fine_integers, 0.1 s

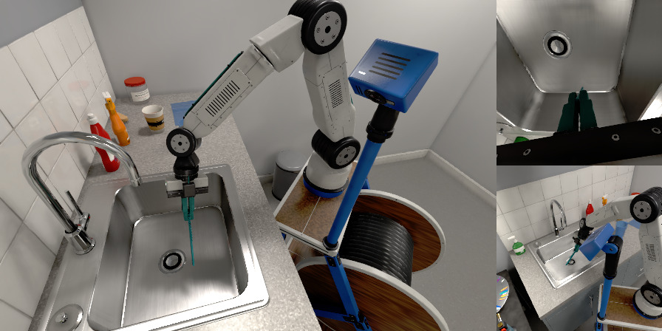R 521 453 952, -20 35 -92, -62 -77 -16, 5. Camera 151 752 1524, 38 -66 -64, -86 -51 2
52088,45322,95190,-26896,8970,4360,455

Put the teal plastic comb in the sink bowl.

51465,46569,90172,-26869,8968,4380,554
